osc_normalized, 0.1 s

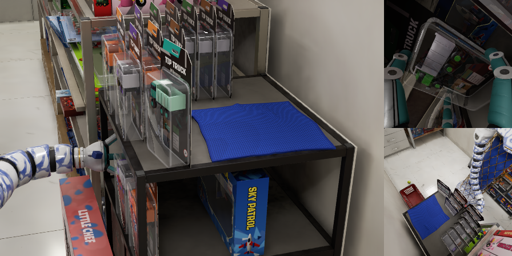R 648 302 674, 99 -12 -1, -1 0 -100, 142, tips 0 -81 146, 73 39 145, -69 38 146. Camera 344 -1243 1472, 26 87 -41, 96 -29 1

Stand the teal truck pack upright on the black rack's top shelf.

[-0.023, 0.005, 0.005, -0.006, 0.004, 0.043, -0.84, 0.000, 0.000, 0.000, 0.000, 0.000, 0.000, 0.000, 0.000, 0.000]
